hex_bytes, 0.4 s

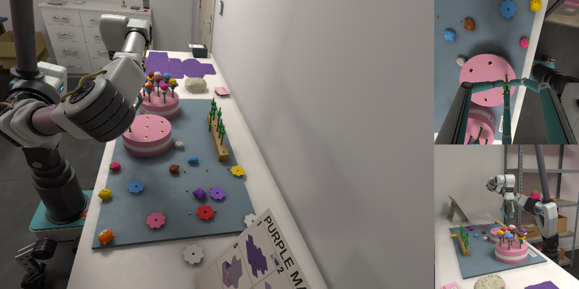R -278 488 749, 0 100 1, -98 0 18, 14, tips 0 -12 198, 12 7 199, -12 7 199. Base. Camera 652, 7 62 78, 99 -11 0

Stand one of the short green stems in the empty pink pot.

801809889800800800FFF800800800800800800800800800800800800
